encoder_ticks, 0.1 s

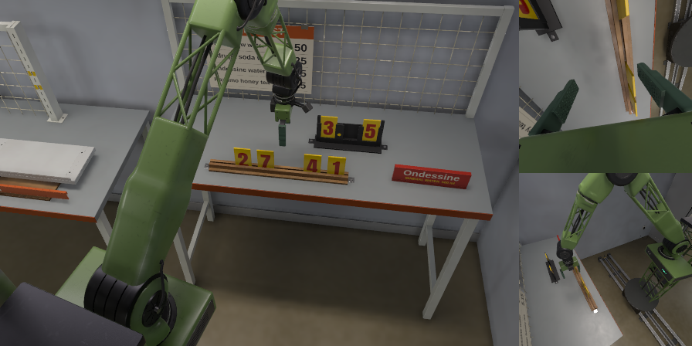R joints 3 47 105 0 28 -107, 853 -44 157, 0 0 -100, -97 -24 -1, 104. Torso joints 816. Base. Camera -256 -492 1239, 61 31 -73, 40 -91 -5
2085,2582,3243,2051,2364,829,104,816,0,0,2048

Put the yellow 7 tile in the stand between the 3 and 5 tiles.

2063,2569,3308,2054,2316,848,104,816,0,0,2048
